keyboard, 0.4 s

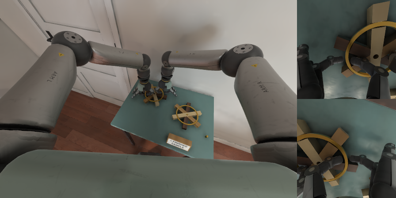R 114 612 476, 1 100 2, 100 -1 -3, 15, tips 0 -18 128, 23 96 135, 0 15 131, -23 97 134. L -26 612 457, 1 100 1, 100 -1 -2, 16, tips 0 19 129, 23 -95 135, 0 -14 131, -23 -95 136. Base. Camera 631, 0 82 57, 100 0 0

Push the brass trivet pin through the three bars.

R> d1 r25 z5 thumb 0 1 1 index 0 2 -2 middle 0 2 0 ring 0 2 -2 L> a18 r46 s2 i3 q1 l1 z5 thumb 0 -2 0 index 0 -3 -3 middle 0 -2 0 ring 0 -4 -3
